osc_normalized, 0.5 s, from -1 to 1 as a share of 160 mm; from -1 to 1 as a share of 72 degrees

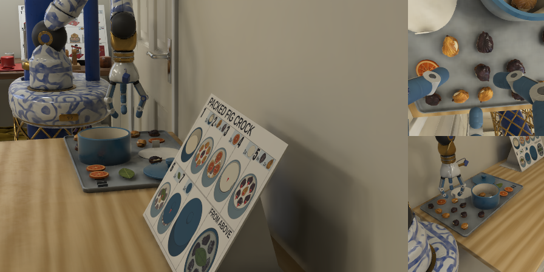R 403 185 902, 0 0 -100, -59 -81 0, 57, tips 0 -44 147, 27 16 147, -30 17 147. Base. Camera 2337 -142 1341, -93 27 -25, 28 96 1

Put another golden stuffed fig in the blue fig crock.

[-0.339, 0.187, -0.042, -0.003, 0.002, -0.085, 0.43, 0.000, 0.055, 0.001, -0.004, -0.002, 0.000, 0.008, -0.007, 0.000, 0.000, 0.000, 0.000]
